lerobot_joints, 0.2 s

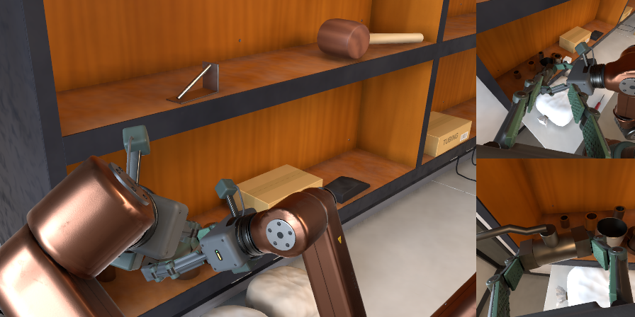R joints 41 -11 19 127 144 98 -6, 647 -290 152, 75 -42 -51, -47 -88 4, 100. L joints 83 23 -26 55 -79 85 -60, 620 -129 313, -5 -84 -54, -96 18 -20, 50. Torso joints 644. Camera 504 454 667, 3 -91 -40, -100 -4 1
{"right_j1.pos": 41.3, "right_j2.pos": -11.4, "right_j3.pos": 18.5, "right_j4.pos": 126.8, "right_j5.pos": 143.5, "right_j6.pos": 97.7, "right_j7.pos": -6.4, "right_grip.pos": 72, "left_j1.pos": 82.9, "left_j2.pos": 22.6, "left_j3.pos": -26.2, "left_j4.pos": 55.1, "left_j5.pos": -79.0, "left_j6.pos": 85.0, "left_j7.pos": -59.9, "left_grip.pos": 37, "t1.pos": 644.1}

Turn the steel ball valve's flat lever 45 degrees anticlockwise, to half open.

{"right_j1.pos": 40.2, "right_j2.pos": -10.8, "right_j3.pos": 19.2, "right_j4.pos": 131.2, "right_j5.pos": 149.2, "right_j6.pos": 100.8, "right_j7.pos": -11.3, "right_grip.pos": 64, "left_j1.pos": 93.1, "left_j2.pos": 14.5, "left_j3.pos": -30.3, "left_j4.pos": 31.5, "left_j5.pos": -79.1, "left_j6.pos": 90.0, "left_j7.pos": -74.1, "left_grip.pos": 32, "t1.pos": 644.6}
